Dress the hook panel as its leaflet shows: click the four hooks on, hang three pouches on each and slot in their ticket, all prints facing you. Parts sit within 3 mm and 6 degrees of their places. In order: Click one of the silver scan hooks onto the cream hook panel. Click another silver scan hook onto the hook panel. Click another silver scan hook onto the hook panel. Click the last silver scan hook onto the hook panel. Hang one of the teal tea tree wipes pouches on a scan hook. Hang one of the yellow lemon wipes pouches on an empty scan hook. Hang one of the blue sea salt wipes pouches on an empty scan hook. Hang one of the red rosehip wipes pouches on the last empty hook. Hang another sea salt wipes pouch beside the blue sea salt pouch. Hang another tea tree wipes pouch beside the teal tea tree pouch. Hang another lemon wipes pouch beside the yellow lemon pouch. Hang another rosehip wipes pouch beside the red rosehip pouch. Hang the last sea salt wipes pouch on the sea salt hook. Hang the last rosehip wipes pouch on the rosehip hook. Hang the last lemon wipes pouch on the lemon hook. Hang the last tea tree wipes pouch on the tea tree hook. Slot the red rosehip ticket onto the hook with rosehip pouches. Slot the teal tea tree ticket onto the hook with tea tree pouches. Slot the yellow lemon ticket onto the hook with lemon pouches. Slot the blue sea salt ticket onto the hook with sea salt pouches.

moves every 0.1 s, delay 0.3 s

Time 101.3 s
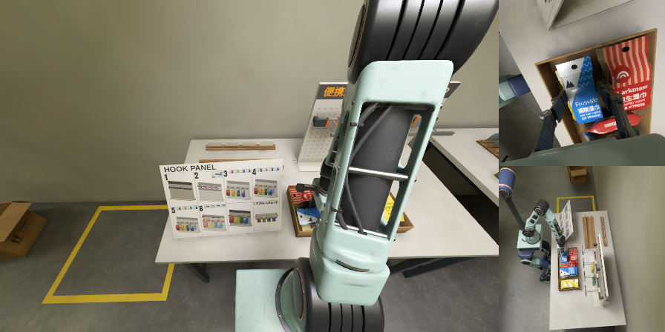C549 R565664331509600500496500600067e538512305

R502460501
R513465505503504501500
R525475509506510503500
R542481514509516505500
R553482517512520507500
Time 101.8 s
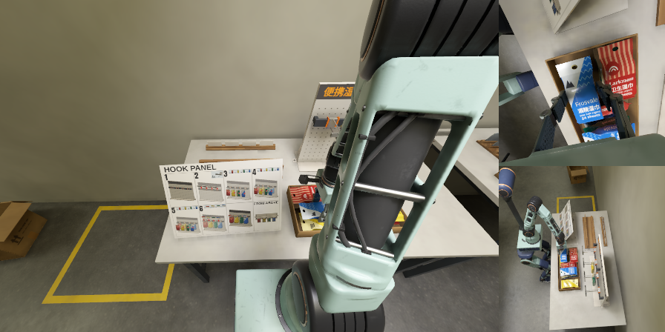C549 R565649331509600501496500600067e534505291

R559481517513521509500
R563479516515522510500
R564479514516522511500
R563480511517522513500
R565480510519522515500
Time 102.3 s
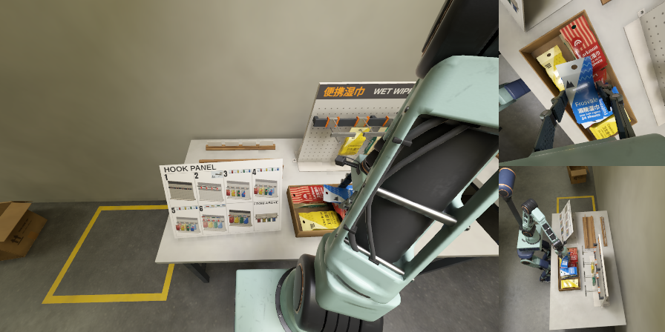C549 R588637338500599517526483595067e543504286

R564482509521521515500
R561485510523520515500
R560488512524520516500
R559493516525520517500
R556498521525520518500
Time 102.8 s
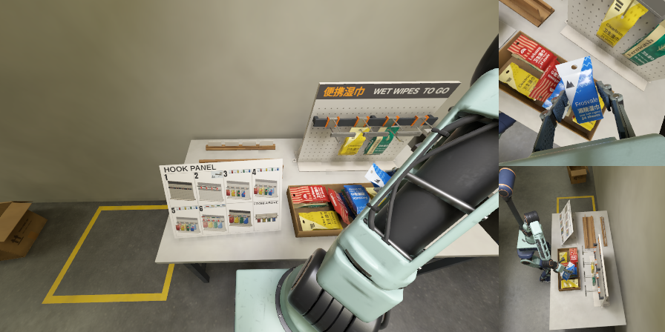C549 R623627344489585551568469567067e565511289

R556501526525519519500
R555503530524517519500
R548505531521514518500
R539506529517510516500
R528505523512507512500
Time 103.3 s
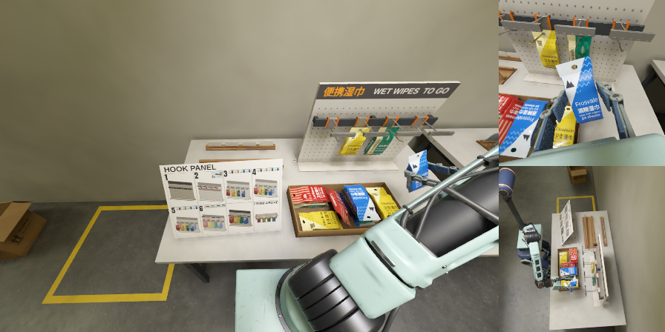C549 R653623352491553584593474527067e595532288

R516504516507504508500
R505502510504502504500
hold
R499501502
R499500501
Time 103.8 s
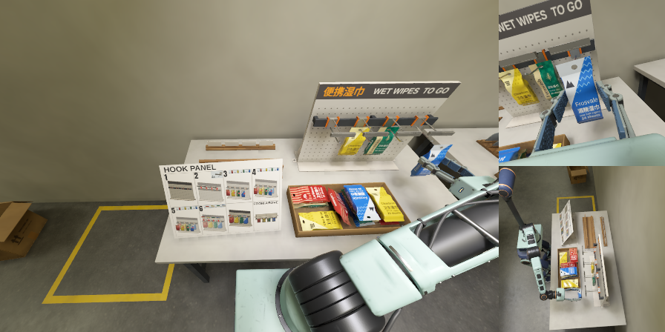C549 R676626365498521598600497503067e610554286

hold
hold
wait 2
R496499509499501501500
R493498516
R493499518
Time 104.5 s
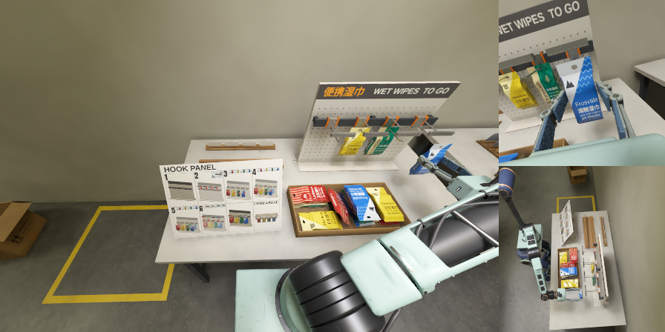C549 R676626367498520598600498502067e611555286

R498501513
R500503511
R500504511
R499504514
R499502518
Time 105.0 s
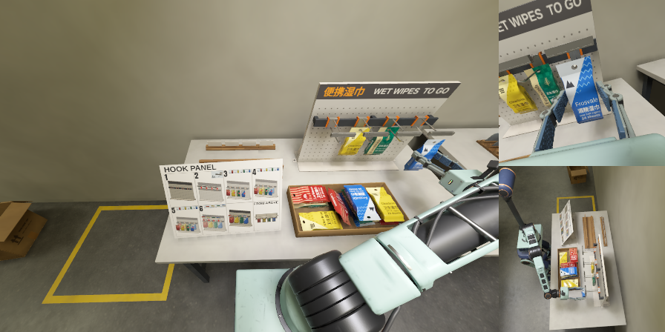C549 R674626373499521598600499501067e609554289

R499501524502500500500
R500501528503500500500
R500501530505501500500
R499500529506501500500
R499502522505500500500
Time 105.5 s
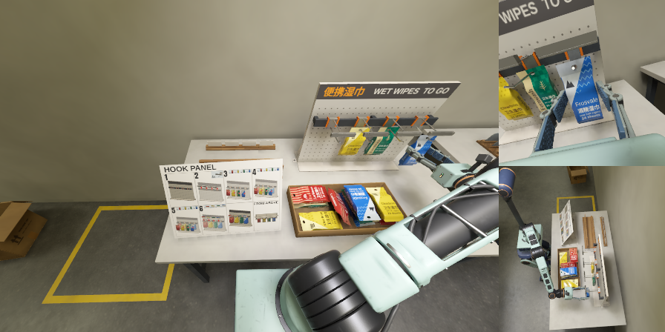C549 R674628383499520598600499501067e610558293

R500502516504500500500
R500501509
hold
hold
R500500499
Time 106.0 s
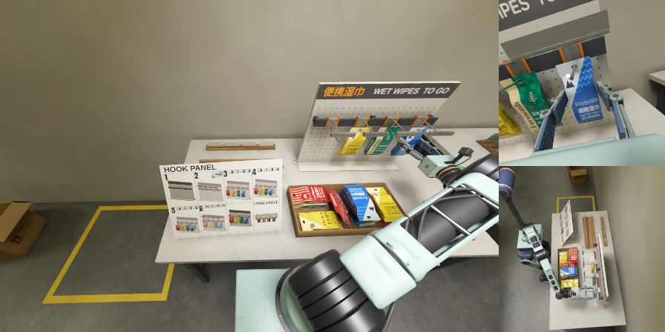C549 R674629396499511599600499501067e610568298

hold
hold
R500500499500500500520
hold
R500500500
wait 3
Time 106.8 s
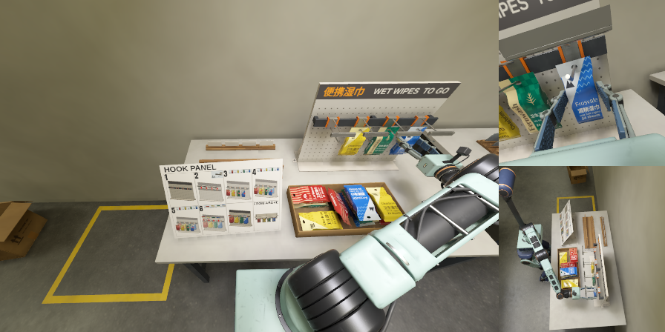C549 R674629397499511599600499501067e610568298

hold
hold
R500499494
R500498483
R501497470e501488490
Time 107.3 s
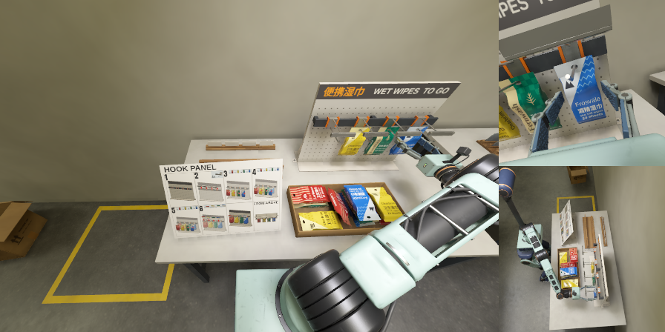C549 R674629397499511599600499501087e610568298

R501496461
R499495456499499499500
R494494457498498497500
R482492459494496493500
R466489464488492488500
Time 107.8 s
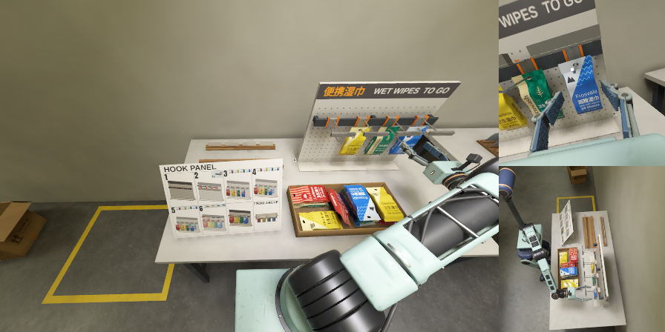C549 R674627385500511599600499500087e611562293

R453486469484488484460
R445485474481485482460
R440485478480482481460
R438486482480481482460
R435488485479480482460
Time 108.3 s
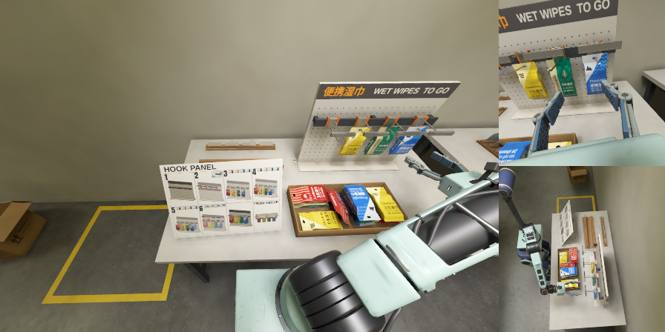C549 R660622364493527596598483512087e603541287

R434491488480479482470
R434495492480479482500
R435501495480480483500
R434506497479479483500
R436512499480480482500
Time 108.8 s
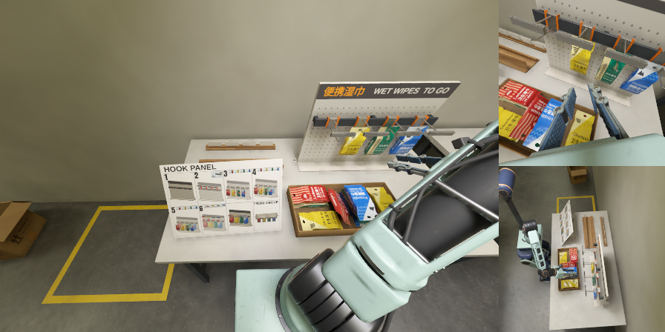C549 R626615355480564574577464552024e574514286

R437518501480480482500
R440523502481480484500
R444529503482480485500
R446535503483480486500
R453536503485483488500
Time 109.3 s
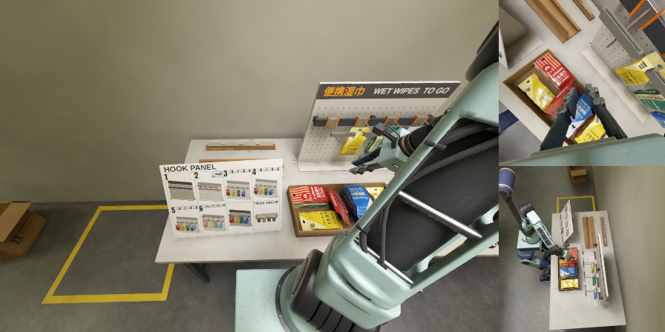C549 R591619353486592537539470587022e547503281

R462534502487486491500
R473529501490489494500
R484522500494493497500
R492513500497496499500
R498505500
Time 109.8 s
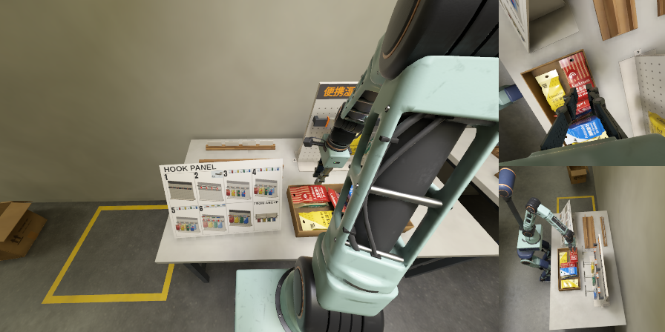C549 R564637355502600506502494600022e537506293

R500501500
hold
hold
hold
R510508500
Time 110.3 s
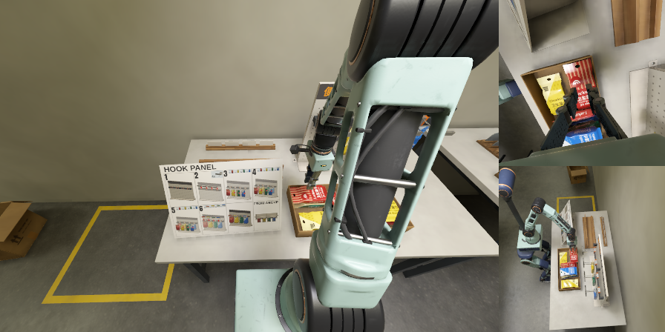C549 R559644356506600500495501600022e535509300

R520517501
R525524501
R524526501
R516524501
R506518499
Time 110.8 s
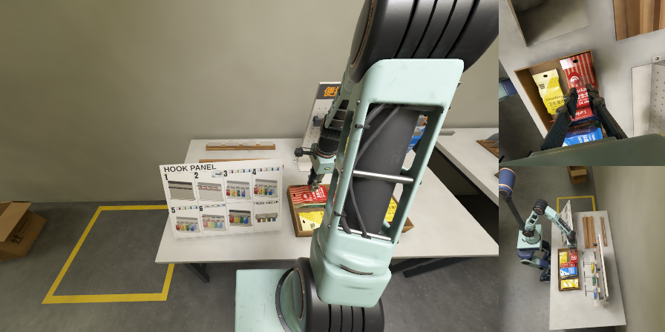C549 R565649356505600500495500600022e537511303

R501510493
R500503486
R500502483
R500499487500500500540
R499492492500500500540
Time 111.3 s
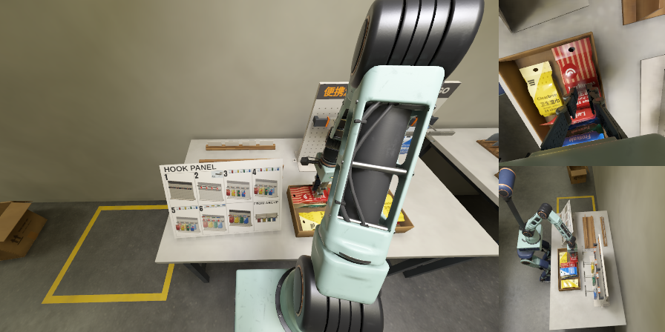C549 R571658355505600500495500600022e543516310

R495484497500500500540
R485480500500500500540
R477481501500500500540
R478485501499500500532
R484490501
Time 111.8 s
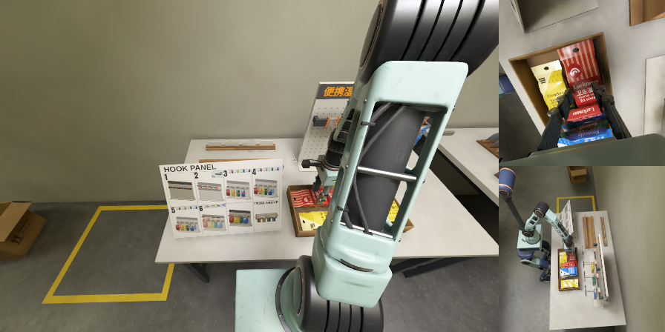C549 R569654349505600501495500600053e542512305

R491495501
hold
R500500500500500500500
hold
hold
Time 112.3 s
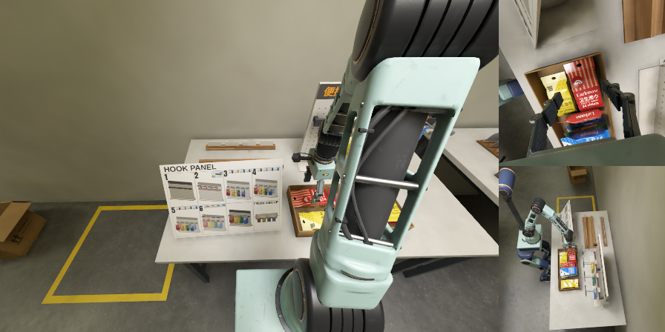C549 R560648350505600500495500600092e536509299

R502510502500499500497
R503521504500498500500
R502527504
R502526501
R502523499
R501519500
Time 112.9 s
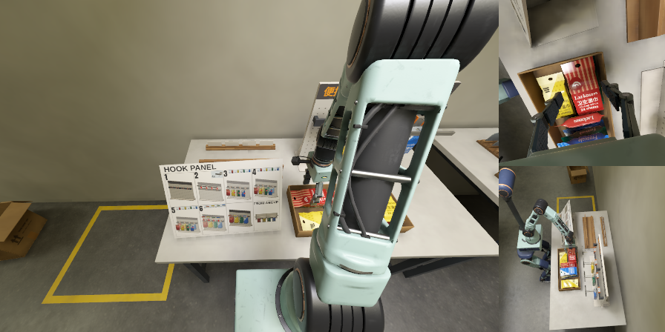C549 R561652351505600500493500600089e537511303

R500510500
hold
hold
R500500500500500500477
hold
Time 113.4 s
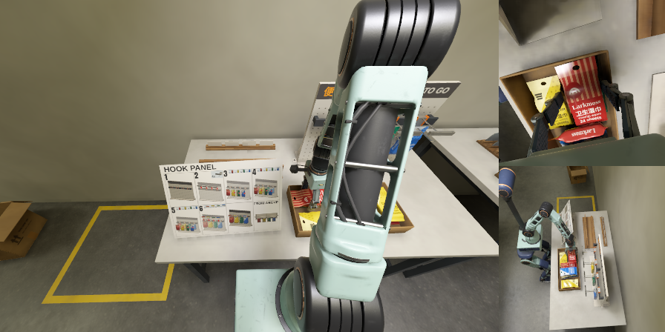C549 R562663351505600500493500600089e539517312

hold
R500500500
hold
R500500500
hold
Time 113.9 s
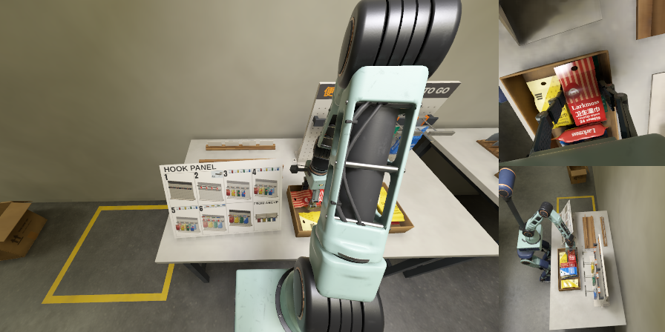C549 R562663351505600500493500600078e539517312

hold
R500491500
R500480500
R500469500
R500462500
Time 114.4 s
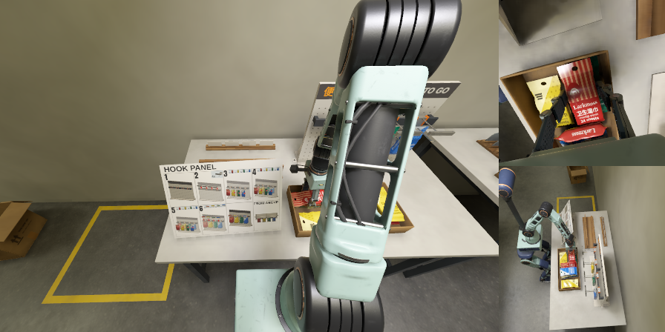C549 R562663351505600500493500600067e539517312

R500461500
R500464500
R499473501
R500482501
R500492501
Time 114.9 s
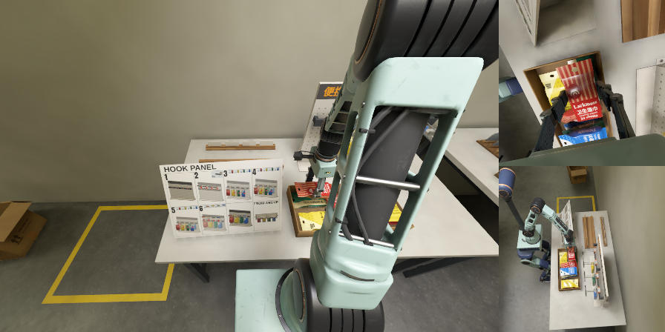C549 R562644351505600500493500600067e536509299

R500498500
R500500500
hold
B499500500
B491497500
B476493499
B463489499
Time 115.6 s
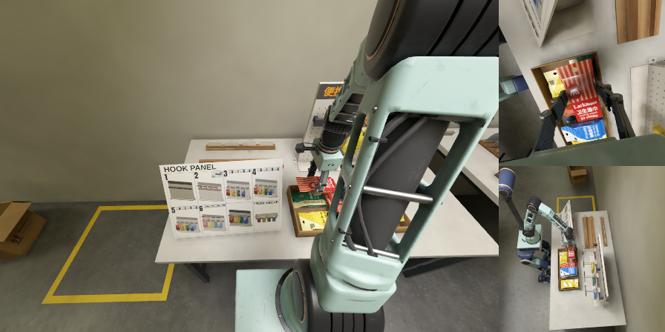C549 R562638351505600500493500600067e535506293

B457487499
B458487498
B468491498
B485496500
hold
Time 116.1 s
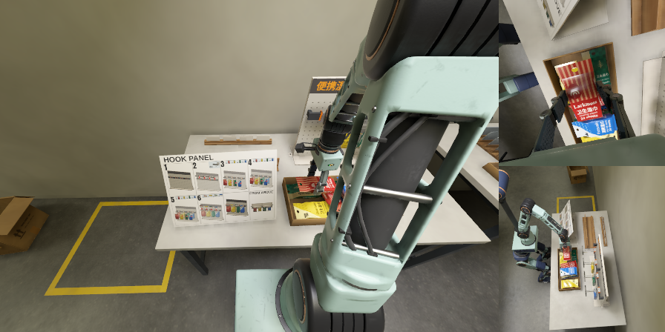C549 R562638351505600500493500600068e536506290

hold
hold
hold
hold
R502493507504506503500
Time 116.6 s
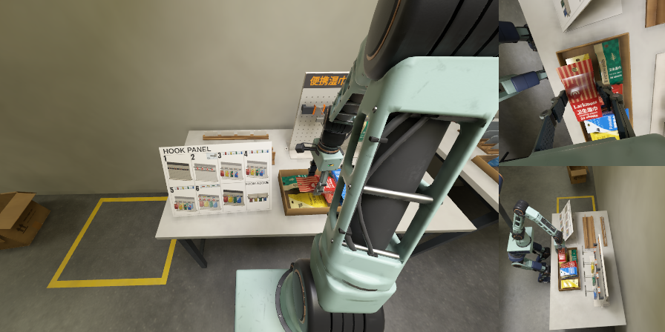C549 R562638351505600500493500600068e535506292

R504487515509512506500
R507483520514517511500
R508483524517522515500
R508485521516525517500
R507488518515526519500
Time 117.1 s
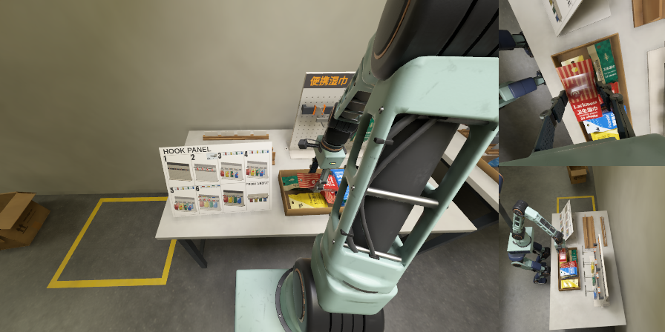C549 R562636353502600504499496600067e536505290

R507490515515528517500
R508491516514530515500
R507492516513530514500
R508491519513531515500
R509490522512531515500
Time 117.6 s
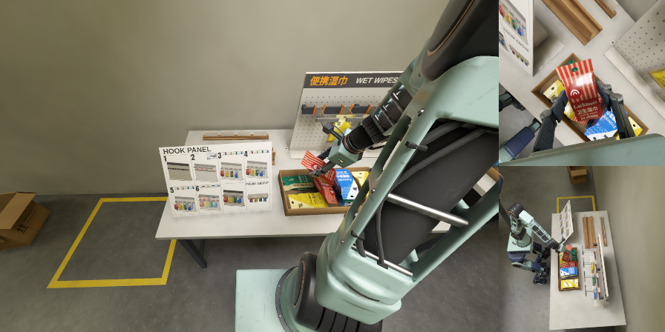C549 R566628364482591536547475585068e543504284

R509490524512529516500
R509490525512527516500
R509489524512524515500
R507492520510518512500
R505495515507512509500
